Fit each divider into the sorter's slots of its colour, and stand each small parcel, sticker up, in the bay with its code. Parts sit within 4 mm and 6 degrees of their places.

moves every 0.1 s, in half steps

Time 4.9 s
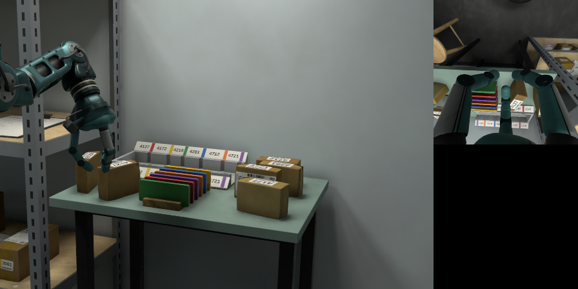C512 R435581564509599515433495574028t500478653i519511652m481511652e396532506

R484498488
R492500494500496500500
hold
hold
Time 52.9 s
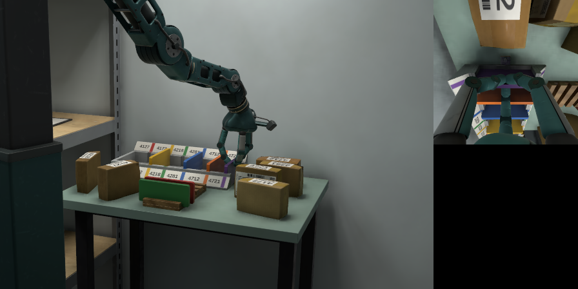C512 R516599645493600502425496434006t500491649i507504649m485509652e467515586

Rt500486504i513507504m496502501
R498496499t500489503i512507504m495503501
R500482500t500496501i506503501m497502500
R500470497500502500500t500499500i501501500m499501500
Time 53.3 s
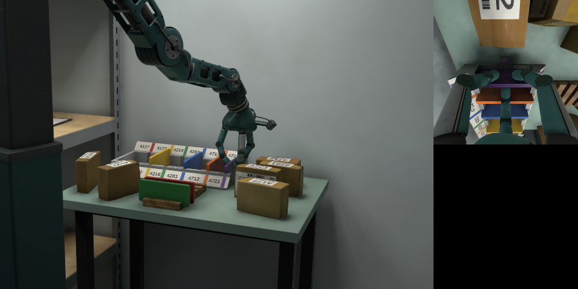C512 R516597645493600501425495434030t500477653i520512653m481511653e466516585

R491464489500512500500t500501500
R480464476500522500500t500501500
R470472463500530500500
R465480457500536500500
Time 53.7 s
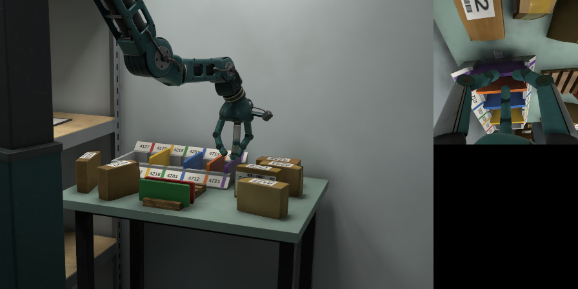C512 R512590641493600503417496444029t500478653i520511653m480511653e460523578

R463490453499540502500
R464494454499540502500
R464496454498538499500
R463498456498538499500
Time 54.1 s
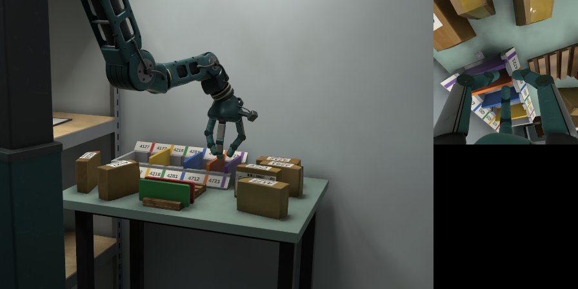C512 R505589631494600505405496470029t500478653i520511652m480511653e451529570

R461500455500538500500
R461500455500538500500
R463500453499540502500
R464500454499540502500
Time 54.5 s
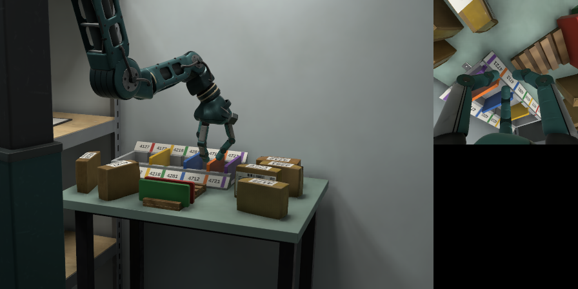C512 R498588623496600506400496494028t500478653i520511652m480511653e445533563

R464502454499538502500
R463502456500538500500
R461500455498538499500
R461500455498538499500
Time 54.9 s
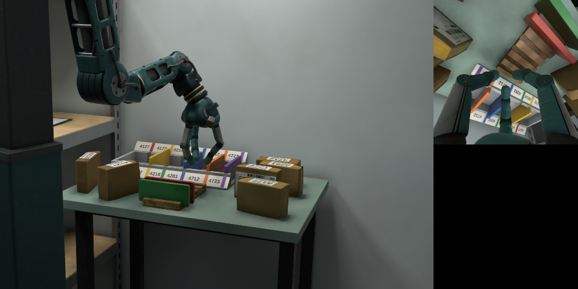C512 R490589613498600507402496522028t500478653i520511652m480511653e439535556

R461500455499540502500
R463502453499540502500
R464500454499538502500
R463500456500538500500
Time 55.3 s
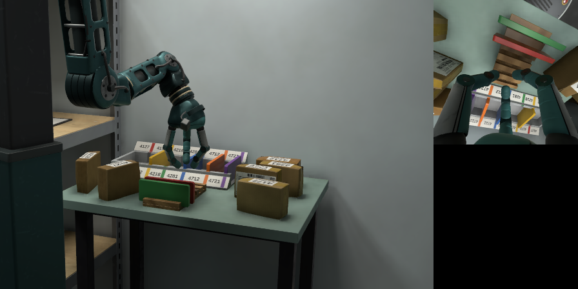C512 R481589602500600507414496551028t500478653i520511652m480511653e435536549

R463500456500538500500
R463502456497538500500
R470500463499530502500
R478500472500522500500
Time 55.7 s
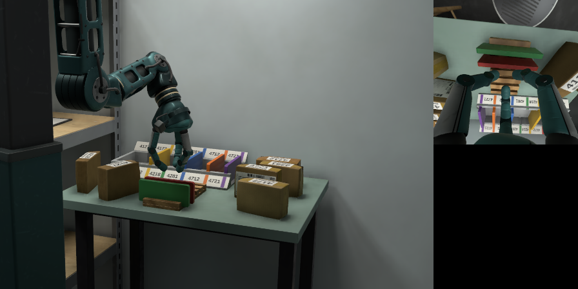C512 R474589594502600507430497571028t500478653i520511652m480511653e431536543

R487500483500514500500
R493500492499508502500
R497500498499504502500
hold
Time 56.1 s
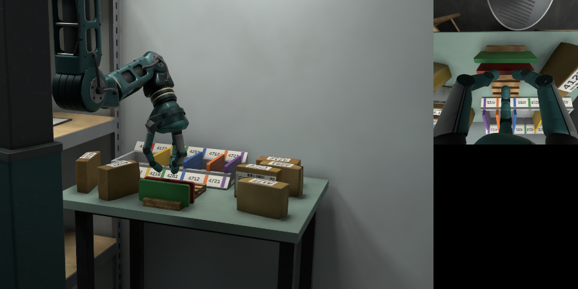C512 R472589591502600507435496576028t500478653i520511652m480511653e431536542

hold
R500510500493498502500
R503520500486498505500
R503528500
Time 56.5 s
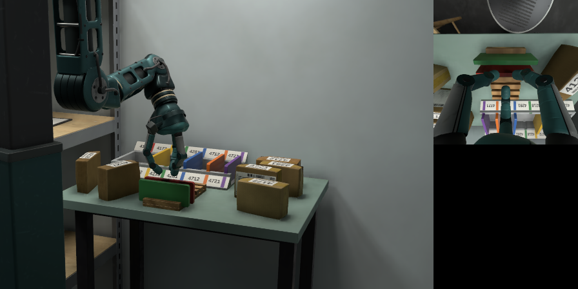C512 R472590591501600504435498576028t500478653i520511652m480511653e432536544

R500532500496500502500
R500530500
R500522500
R500514500
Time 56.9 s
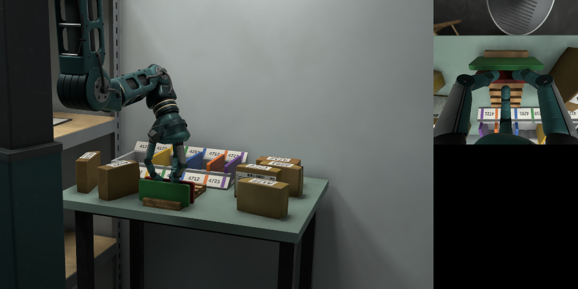C512 R473596591500600500435500576028t500478653i520511652m480511653e432536545

R500510500
hold
hold
hold
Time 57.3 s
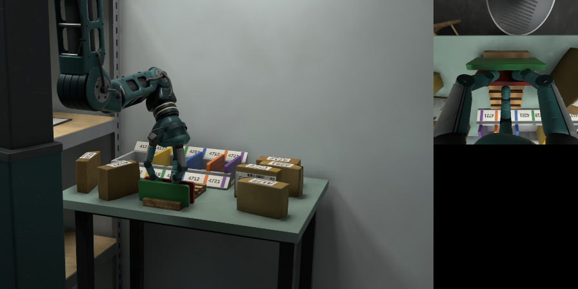C512 R473598591500600500435500576028t500478653i520511652m480511653e432536545

hold
R498500499t500506500i495497500m505497500
Rt500511500i490494500m510494500
R500500497t500503499i496498499m504498499
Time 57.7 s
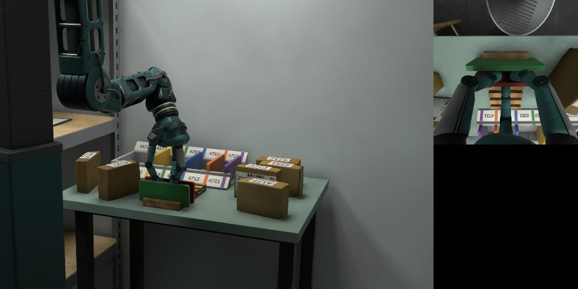C512 R472598591500600500435500576016t500485653i514508653m486508653e432536545

Rt500508496i489494494m511494494
Rt500513493i484491490m517490489
Rt500516492i481489488m520488487
Rt500512494i484491490
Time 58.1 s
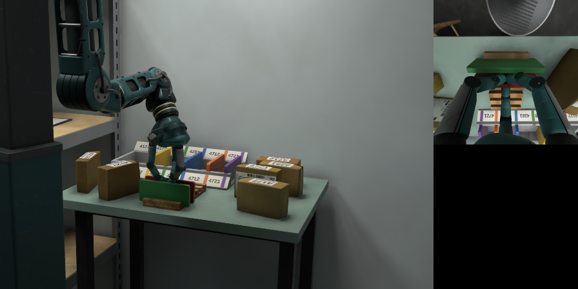C512 R472598591500600500435500576006t500492649i507504649m486508652e432536545

R498498499i487492491
R498488499
R500472500
R502456511500494500500
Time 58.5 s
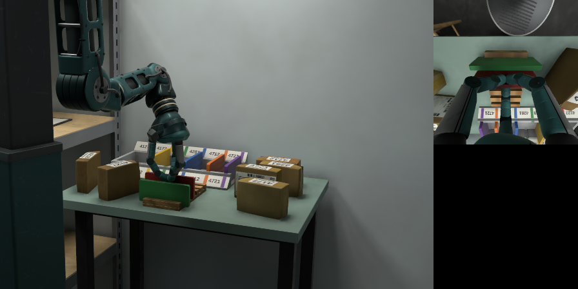C512 R472594591500600500435500576006t500492649i507504649m486508652e432536544

R503446530500484500500
R504448552500472500500
R505464568501466498500
R506478576503462500500
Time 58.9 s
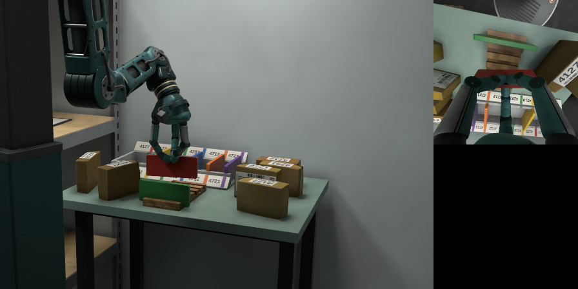C512 R473585602500600501421500561006t500492649i507504649m486508652e434536550

R505488578503460500500
R499490576502460501500
R490492572502462501500
R479492569504462501500
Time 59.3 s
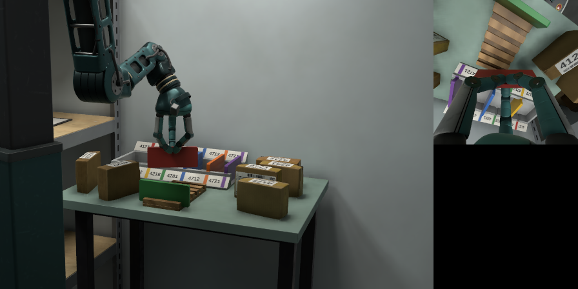C512 R472583617499600502407499537006t500492649i507504649m486508652e437534560

R468492564504460501500
R462490559503460500500
R458492558503462500500
R456492560503462502500
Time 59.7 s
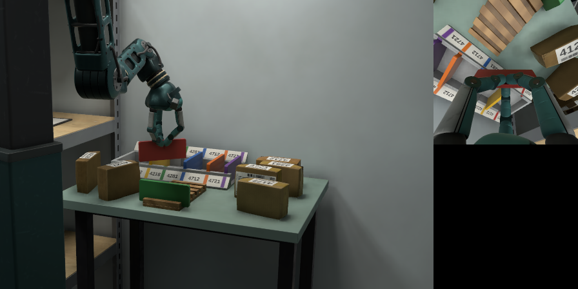C512 R464582630499600503400498510006t500492649i507504649m486508652e436533565

R458496558503460502500
R462496562502460501500
R464496563502462501500
R467494565503462502500
